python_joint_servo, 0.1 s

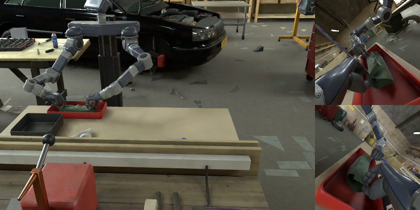R joints 36 52 -39 50 88 -96 -92, 554 -201 870, 5 36 -93, 0 93 36, 13, tips 15 34 124, 24 62 125, 6 62 125, -10 41 64, -21 40 58. L joints 23 78 -107 54 -23 52 84, 561 -10 870, 3 -39 -92, 3 92 -39, 0, tips 16 -40 122, 17 -56 123, 7 -44 70, -10 -40 63, -21 -40 56. Torso joints 559. Base. Camera 2356 537 1744, -90 -5 -43, -5 100 -1
right.servo_j([0.625, 0.914, -0.676, 0.866, 1.541, -1.673, -1.609])
right.gripper.move(0.013)
right.move_thumb(0.015, 0.034, 0.124)
right.move_index(0.024, 0.062, 0.125)
right.move_middle(0.006, 0.062, 0.125)
right.move_ring(-0.010, 0.041, 0.064)
right.move_little(-0.021, 0.040, 0.058)
left.servo_j([0.404, 1.366, -1.868, 0.943, -0.393, 0.903, 1.462])
left.gripper.move(0.000)
left.move_thumb(0.016, -0.040, 0.122)
left.move_index(0.017, -0.056, 0.123)
left.move_middle(0.007, -0.044, 0.070)
left.move_ring(-0.010, -0.040, 0.063)
left.move_little(-0.021, -0.040, 0.056)
torso.move(0.559)
base.move(0.000, 0.000, 0.000)

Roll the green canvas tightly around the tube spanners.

right.servo_j([0.642, 0.918, -0.674, 0.886, 1.537, -1.686, -1.604])
right.move_middle(0.006, 0.061, 0.125)
right.move_little(-0.021, 0.040, 0.057)
left.servo_j([0.431, 1.385, -1.872, 0.987, -0.402, 0.880, 1.466])
left.move_thumb(0.015, -0.038, 0.123)
left.move_index(0.016, -0.057, 0.124)
left.move_middle(0.007, -0.044, 0.068)
left.move_ring(-0.010, -0.040, 0.061)
left.move_little(-0.021, -0.040, 0.054)
